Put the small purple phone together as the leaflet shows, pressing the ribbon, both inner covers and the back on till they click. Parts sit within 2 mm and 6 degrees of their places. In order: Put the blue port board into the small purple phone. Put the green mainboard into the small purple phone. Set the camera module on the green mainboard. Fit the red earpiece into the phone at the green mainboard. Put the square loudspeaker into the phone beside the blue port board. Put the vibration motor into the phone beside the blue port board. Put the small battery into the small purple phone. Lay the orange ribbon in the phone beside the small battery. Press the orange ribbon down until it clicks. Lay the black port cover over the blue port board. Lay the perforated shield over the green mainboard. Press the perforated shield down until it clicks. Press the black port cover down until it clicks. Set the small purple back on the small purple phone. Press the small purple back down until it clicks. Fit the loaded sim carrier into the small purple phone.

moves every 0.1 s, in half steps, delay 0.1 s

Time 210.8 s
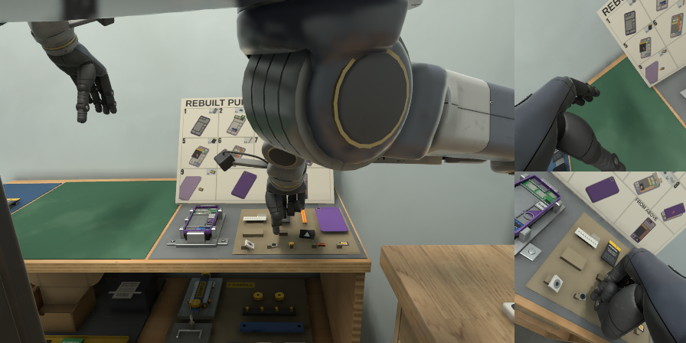C518 R507583404500600500505500600000t521544580i518546624m506544574r490540566l478539560e579525347 L417525426500600500494500400096t515512623i521394624m504394625r487393622l472396602e347500370

hold
hold
Rt500500508i499509503
Rt498492529i497528504
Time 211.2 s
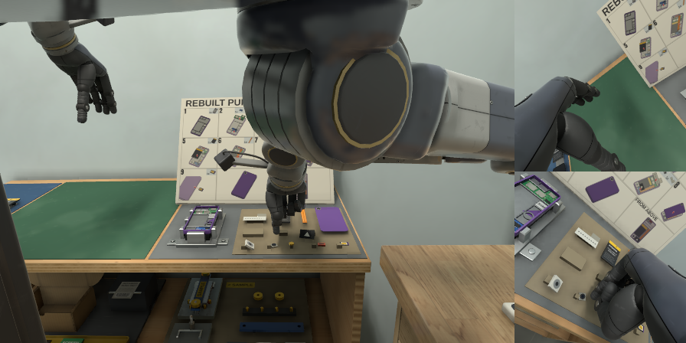C518 R507583404500600500505500600000t521544580i518547624m506544574r490540566l478539560e579525347 L417525426500600500494500400096t515512623i521394624m504394625r487393622l472396602e347500370

Rt496468543i497546502
Rt495450533i499548497l501500500
Rt496454514i500534495
Rt498472500
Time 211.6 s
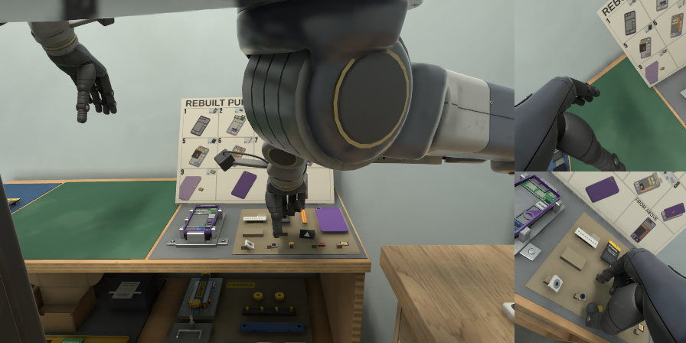C518 R507583404500600500505500600035t517516623i515589628m506544574r490540566l478539560e579525347 L417525426500600500494500400096t515512623i521394624m504394625r487393622l472396602e347500370

hold
Rt500496499
Rt500505501i500496501
R499500498500498500500t500511501i500489501e502488503
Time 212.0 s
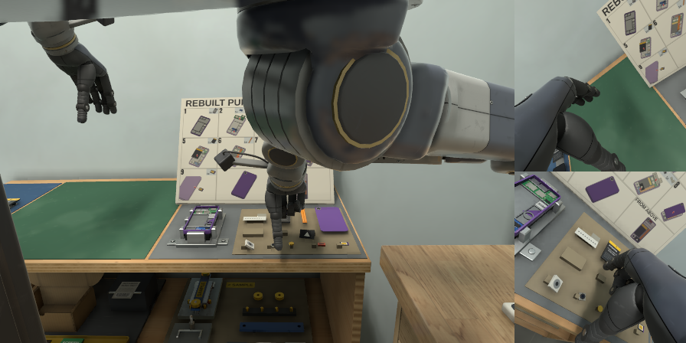C518 R507583404500600500505500600071t515488623i515605624m506544574r490540566l478538560e579525347 L417525426500600500494500400096t515512623i521394624m504394625r487393622l472396602e347500370

R499500498500494500500t500513501i500488501e503486501
R500502500500492500500t500511501i500487495e504494495
R499502498500492500500t500506500i500487487
R499502498500492500500i501487483
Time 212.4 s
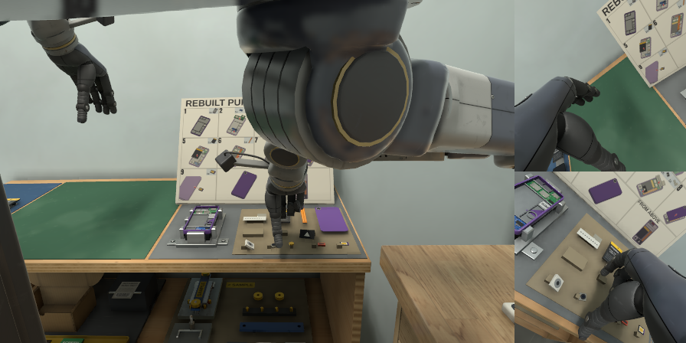C518 R507583404500600500501500600051t515501626i515590624m506544574r490540566l478538560e579524346 L417525426500600500494500400096t515512623i521394624m504394625r487393622l472396602e347500370

R499504498500492500500t500500497i501490488
R499504498500492500500t500504494i501490495
R497504499500492500500t501510486i501490499
R498504501500492500500t501511484i502488500
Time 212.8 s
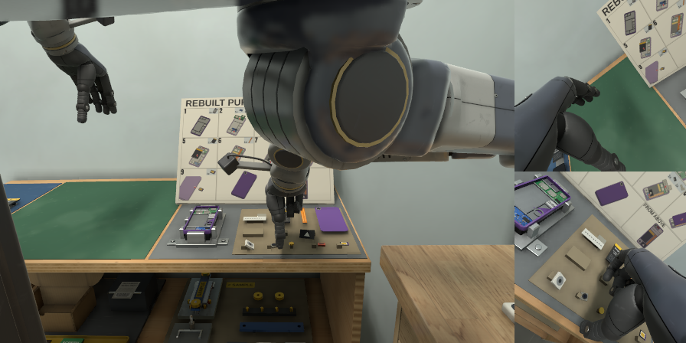C518 R506584404500600500494500600039t515505623i516574608m506544574r490540566l478538560e580523345 L417525426500600500494500400096t515512623i521394624m504394625r487393622l472396602e347500370

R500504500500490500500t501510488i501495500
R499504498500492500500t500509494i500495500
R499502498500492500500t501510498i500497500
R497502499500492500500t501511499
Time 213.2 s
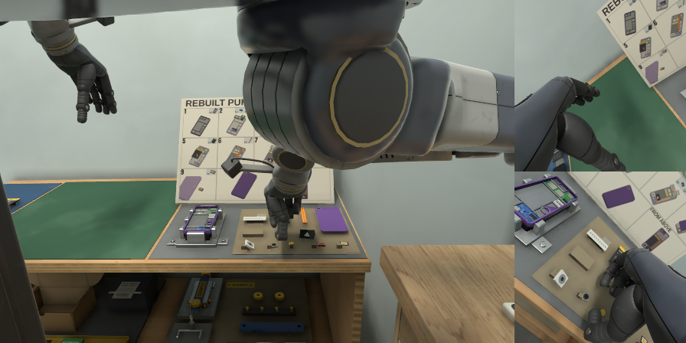C518 R506585405500600499488501599020t516519607i518565608m506544574r490540566l478538560e580522345 L417525426500600500494500400096t515512623i521394624m504394625r487393622l472396602e347500370

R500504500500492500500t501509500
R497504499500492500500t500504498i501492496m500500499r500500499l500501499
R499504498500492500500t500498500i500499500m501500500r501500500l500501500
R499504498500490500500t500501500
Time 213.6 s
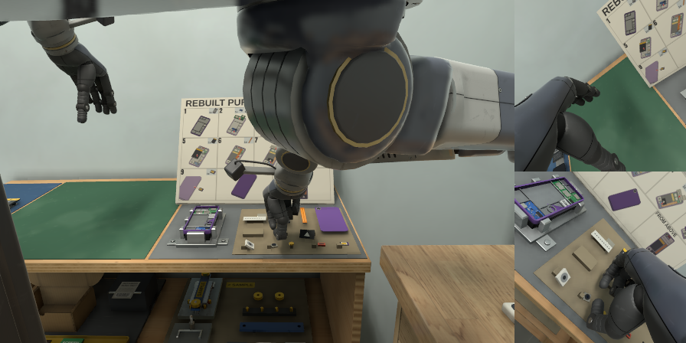C518 R506586405500600499482501598006t517531606i518561607m506544574r490540566l478539560e580521344 L417525426500600500494500400096t515512623i521394624m504394625r487393622l472396602e347500370

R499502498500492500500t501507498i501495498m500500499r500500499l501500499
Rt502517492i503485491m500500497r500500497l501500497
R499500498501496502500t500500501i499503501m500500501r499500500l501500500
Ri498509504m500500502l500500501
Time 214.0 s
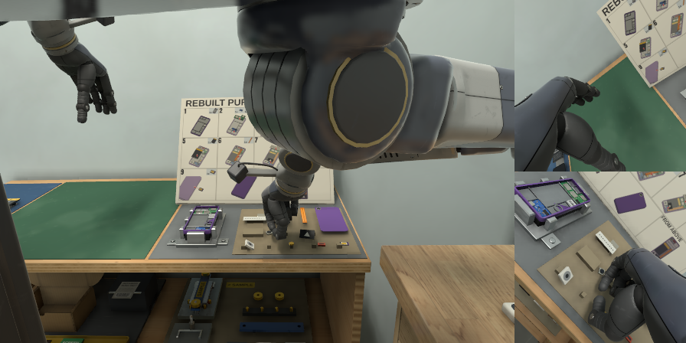C518 R506587405500600499476501597000t518537603i520553604m506544572r490540564l479539558e581520344 L417525426500600500494500400096t515512623i521394624m504394625r487393622l472396602e347500370

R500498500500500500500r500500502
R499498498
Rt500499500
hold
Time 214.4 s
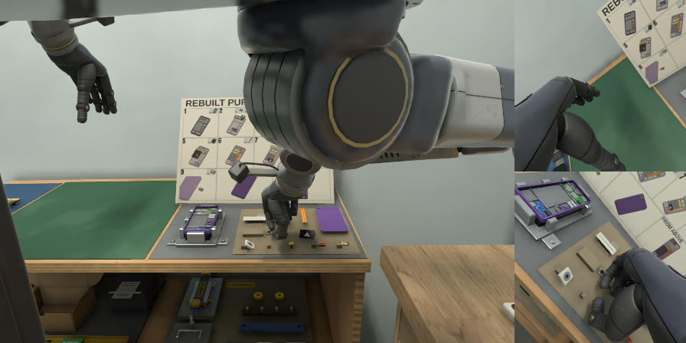C518 R505587405500600499475501597006t517532607i518562608m507544574r490540566l479539559e581520343 L417525426500600500494500400096t515512623i521394624m504394625r487393622l472396602e347500370

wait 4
R498482501
R498468508500498500500e499470513
R495474532500496500500e494468528
R493488555500496500500e484482542
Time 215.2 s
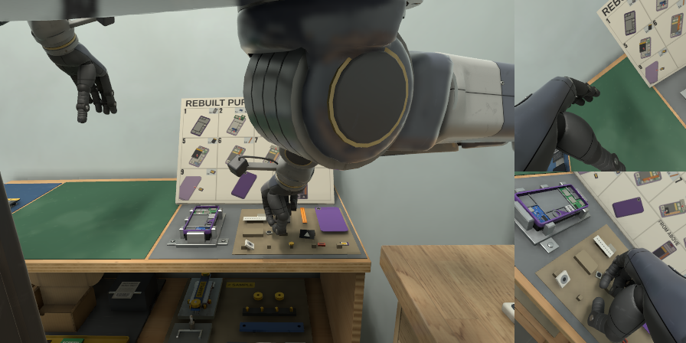C518 R505583406500600499475501597006t517532606i518562608m507544574r490540566l479539559e581517345 L417525426500600500494500400096t515512623i521394624m504394625r487393622l472396602e347500370

R493510555500496500500e480498542
R494526542502496499500e484514530
R497524524
R498512508500498500500
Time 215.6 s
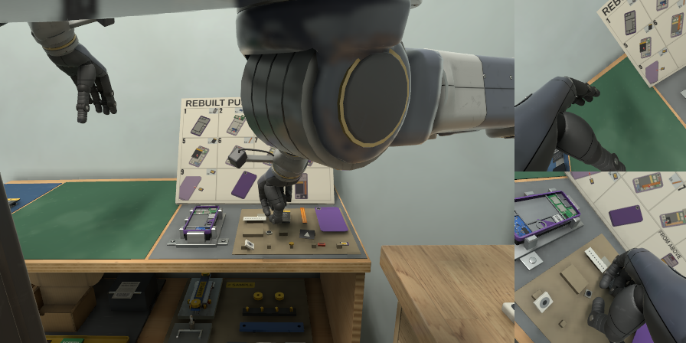C518 R504585418500600499472501596006t517532606i518562608m507544574r490540566l479539559e578516353 L417525427500600500494500400096t515512623i521394624m504394625r487393622l472396602e347500370

R500504500
hold
hold
hold
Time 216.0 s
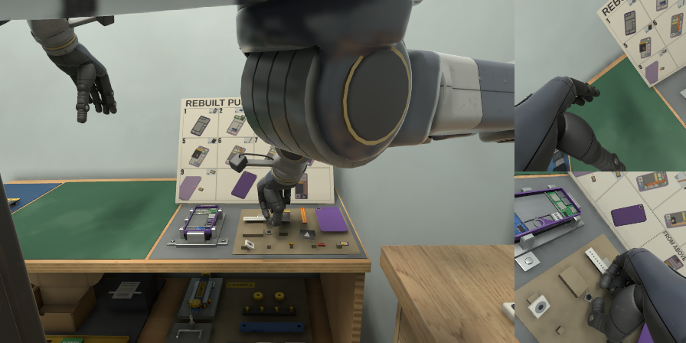C518 R504587419501600499471501596006t517532606i518562608m507544574r490540566l479539559e577517354 L417525426500600500494500400096t515512623i521394624m504394625r487393622l472396602e347500370

R499508498
R499518498
R501522497502498499500
R501520497
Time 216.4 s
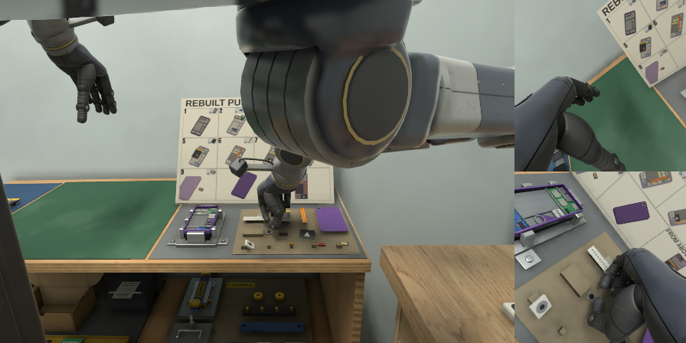C518 R504589419501600499471501596006t517532606i518562608m507544574r490540566l479539559e577519354 L417525426500600500494500400096t515512623i521394624m504394625r487393622l472396602e347500370

R499516498501498502500
R499512498
R502508499
R502504499
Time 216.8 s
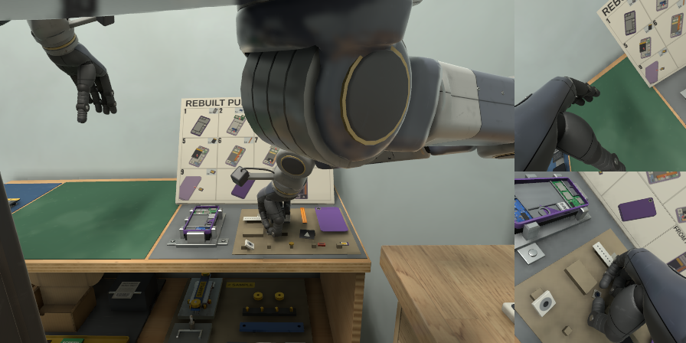C518 R504593419500600499469501595006t517532606i518562608m507544574r490540566l479539559e576522353 L417525426500600500494500400096t515512623i521394624m504394625r487393622l472396602e347500370

hold
hold
Rt500504500i500496500
Rt500505500i501495500
hold
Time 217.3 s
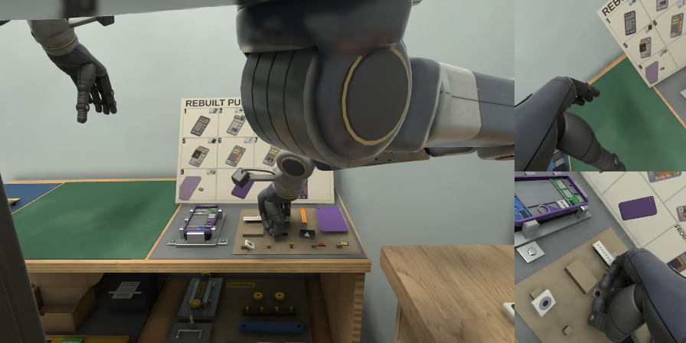C518 R504593419500600500469500595003t517534606i518560608m507544574r490540566l479539559e576522353 L417525426500600500494500400096t515512623i521394624m504394625r487393622l472396602e347500370

Rt500500499i500498499m500500499
Rt500503497i500496497m500500497r500500498l500500498
Rt501505496i501494496r500500497
Ri501495497m500500497l501500497
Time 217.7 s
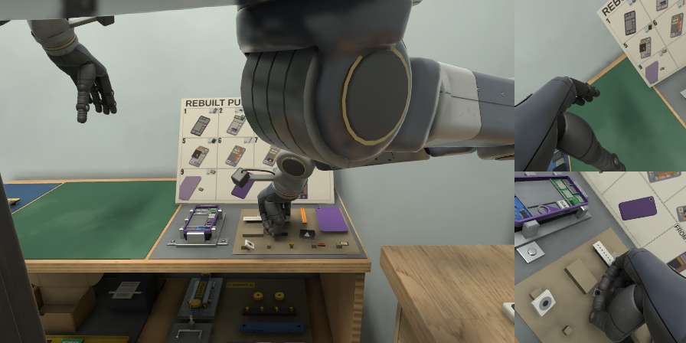C518 R504593419500600500469500595001t517535606i518558608m507544572r490540565l479539558e576522353 L417525426500600500494500400096t515512623i521394624m504394625r487393622l472396602e347500370

Rt501506497i501494497m500500497r500500497
Rm500500497r500500497l501501498
Rm500500497r500500497l501500498
Rm500500497r500500497l500500498
